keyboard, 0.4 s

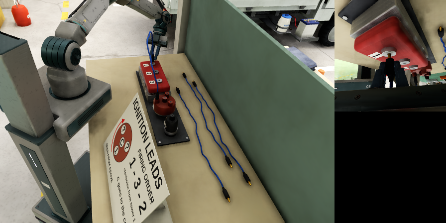R -27 702 1178, -19 71 -67, 96 0 -26, 16. Base. Camera 839, 5 68 73, 100 -7 0

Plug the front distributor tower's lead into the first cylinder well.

> f14 x16
